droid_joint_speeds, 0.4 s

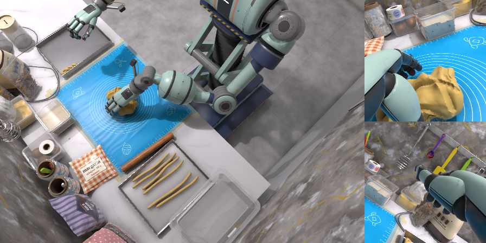R joints 29 85 -39 126 14 -36 74, 553 -358 156, 56 6 -82, 82 8 57, 0, tips 64 95 80, 23 80 105, 5 84 111, -14 78 106. L joints 44 2 -51 88 12 -74 61, 601 -107 18, 7 -34 -94, -100 1 -8, 96, tips 15 21 118, 21 -115 119, 4 -116 120, -13 -116 116. Torso joints 291. Camera 730 434 1063, -23 -25 -94, -73 68 0

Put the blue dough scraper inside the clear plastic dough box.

[0.00, 0.00, 0.00, 0.00, 0.01, -0.01, -0.01, 1.00, 0.000, 0.000, 0.000, 0.000, 0.000, 0.000, 0.000, 0.000, 0.000, 0.000, 0.000, 0.000, 0.04, 0.11, 0.05, 0.41, 0.07, -0.21, -0.05, 0.00, 0.000, -0.024, 0.014, 0.000, 0.030, 0.016, 0.000, 0.026, 0.013, 0.000, 0.025, 0.013, -0.001]
